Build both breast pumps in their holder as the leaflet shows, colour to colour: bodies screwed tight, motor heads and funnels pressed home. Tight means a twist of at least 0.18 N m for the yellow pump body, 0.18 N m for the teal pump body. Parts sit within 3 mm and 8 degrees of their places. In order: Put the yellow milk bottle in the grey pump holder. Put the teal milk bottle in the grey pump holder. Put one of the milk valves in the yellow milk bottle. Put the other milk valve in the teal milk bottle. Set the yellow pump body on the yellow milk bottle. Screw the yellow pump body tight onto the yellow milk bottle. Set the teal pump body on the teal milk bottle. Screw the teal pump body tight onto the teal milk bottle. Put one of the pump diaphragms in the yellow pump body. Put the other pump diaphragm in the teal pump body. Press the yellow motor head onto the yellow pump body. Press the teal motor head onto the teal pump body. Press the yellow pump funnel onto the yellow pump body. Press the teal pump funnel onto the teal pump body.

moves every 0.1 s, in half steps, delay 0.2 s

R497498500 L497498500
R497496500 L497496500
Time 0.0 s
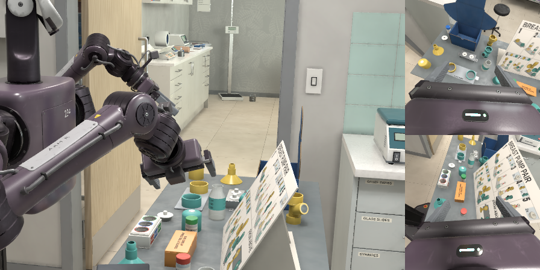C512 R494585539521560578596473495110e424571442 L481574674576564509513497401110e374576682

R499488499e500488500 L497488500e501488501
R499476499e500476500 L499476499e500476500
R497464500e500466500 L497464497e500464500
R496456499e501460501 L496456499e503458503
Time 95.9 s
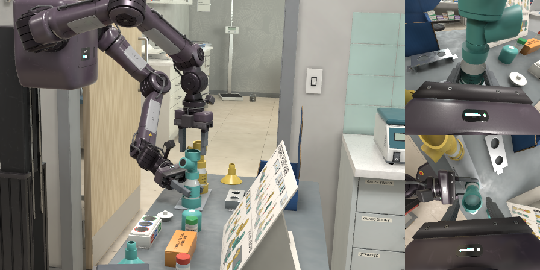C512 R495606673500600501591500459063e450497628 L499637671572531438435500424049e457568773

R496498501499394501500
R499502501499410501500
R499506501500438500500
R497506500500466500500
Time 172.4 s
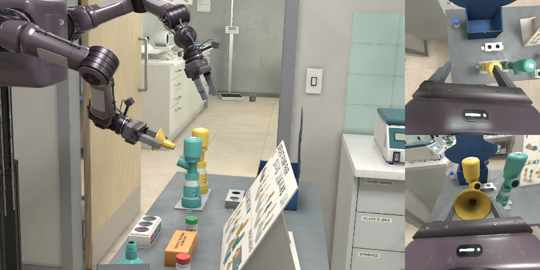C512 R470608713593534485484500401078e427539647 L509571730542590486469499405100e440490800

hold
hold
hold
L496498499501500499500
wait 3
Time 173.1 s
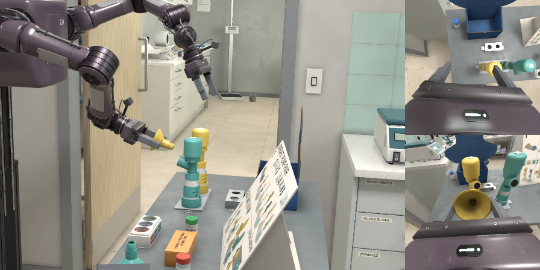C512 R470608713593534485484500401078e427539648 L509571730542590486469500405100e440490800

hold
R499498501500498500500
R504490516500494500500
R512478533500490500500
R525466554500482500500
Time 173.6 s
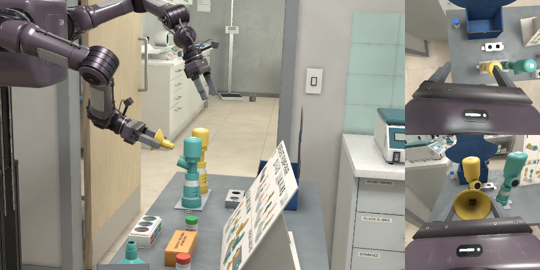C512 R470608713593535486485500401078e427539648 L509571730543589486469500405100e440490800

R535456572500474500500
R537450581501470501500
R533454571500468503500e499502490
R517478526499472501500e499486476
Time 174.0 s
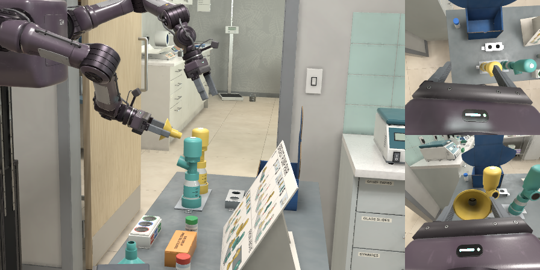C512 R476600727594535501501500400078e428537649 L509571730543589486469500405100e440490800

R497502475500476500500e503458463
R482520436503484500500e503446460
R474530419e503450475
R474530425500498500500 L496498499
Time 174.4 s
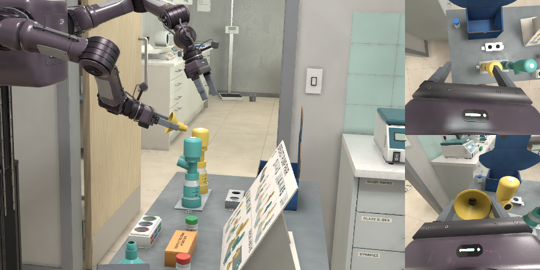C512 R479597730591536519521500402078e428532644 L509571730543589486469500405100e440490800

R477524439
R478522446e494502486
R479520445e477552447
R478522435500500500500e465574428
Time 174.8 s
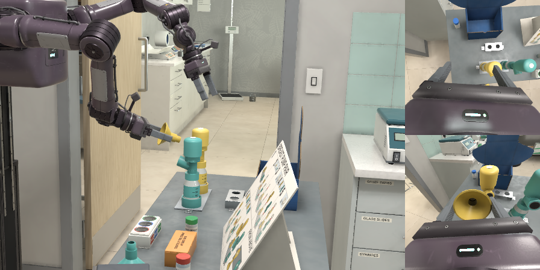C512 R474603714591536521523500403078e429520642 L508571730543589486469500405100e440490800

R479518439e467556440
R485510459500500497500e475534460
R492504480e485522479
hold
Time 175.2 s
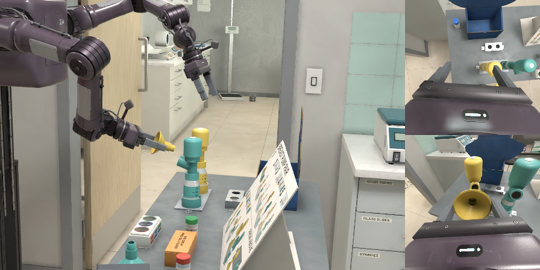C512 R470608702591537521523500403078e424531630 L508571729543589487469500405100e440490800

hold
R496500501
R496500499
hold
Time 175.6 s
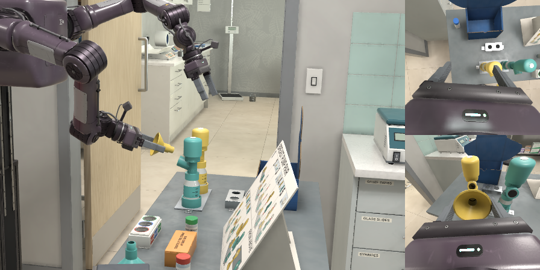C512 R470608701591536521522500403078e422534628 L508571730543589486469500405100e440490800

hold
hold
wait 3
R496498501 L497498500
hold
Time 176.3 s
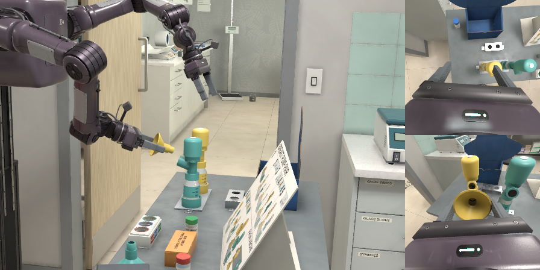C512 R470609701591536521522500403078e422534628 L508571730543589487469500405100e440490800

hold
R497498500
R504498501
R513496504500502500500e489510483
R518494507e482520476
R520494506e479524476 L497498500
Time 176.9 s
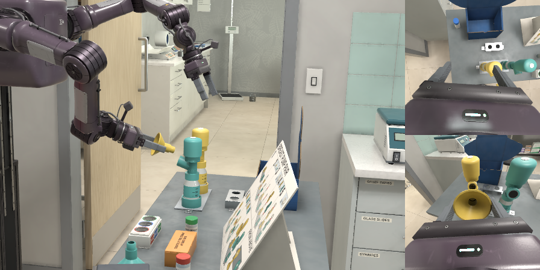C512 R471608701591536521522500403078e422534628 L508571730543589486469500405100e440490800

R518496504e482520481
R516496504501502499500e486514486
R514500503e487518490
R516504504500500500500e489516491
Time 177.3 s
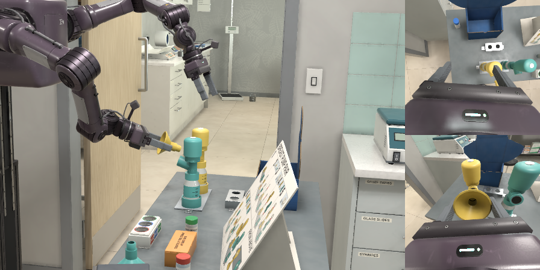C512 R476608703591536520521500402078e418538624 L508571730543589487469500405100e440490800

R513506504e489518494
R511504503e489516494
R510504502
R511502503
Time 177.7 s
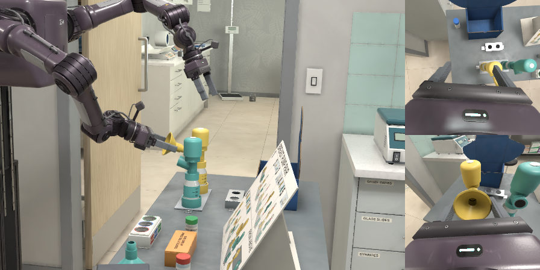C512 R480609703591537519521500402078e416542622 L509571730543589486469500405100e440490800

R511504503
R508502503
R508500503500500503500
R510496504500500506500
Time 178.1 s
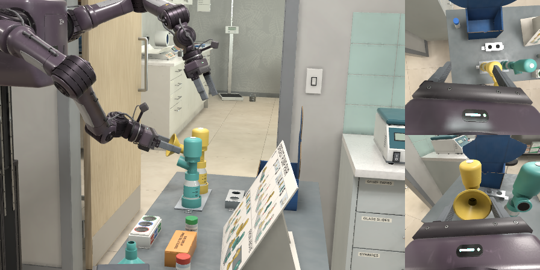C512 R483610704591536519521500402078e416544623 L508571730543589487469500405100e440490800

R511492503500500508500
R514490503498500510500
R517492503496500510500
R520498503497500508500
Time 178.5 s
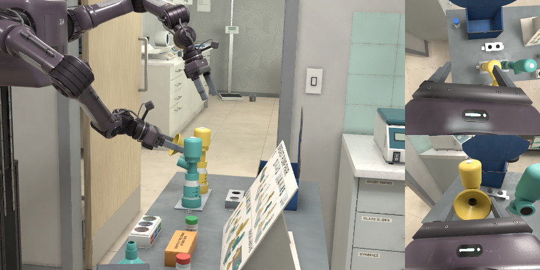C512 R486609705589541519521501402078e415544621 L508571730543589487469500405100e440490800

R524500504499498507500
R532504505500500506500
R540508506500500506500
R542510506500500506500
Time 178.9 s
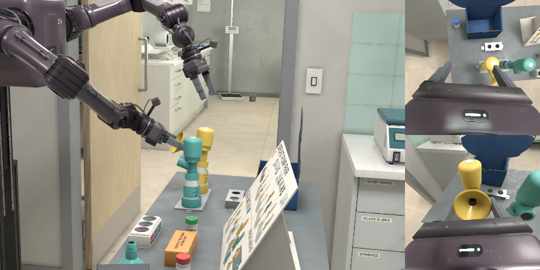C512 R488608705586547519521500402079e413544619 L507571729543589487469500405100e440490800

R542510506
R535508505
R517504500500502494500
R501500496500502492500
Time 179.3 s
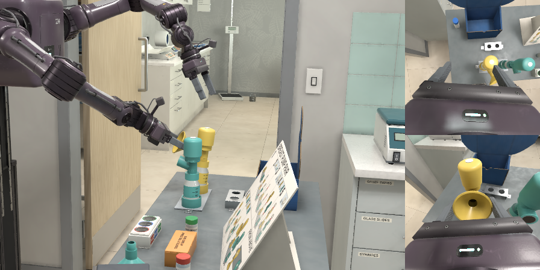C512 R490609706584550519521501402079e412546620 L507571729543589487469501405100e440490799

R490496496499502490500
R484496496500500492500
R484494496 L492494500
hold
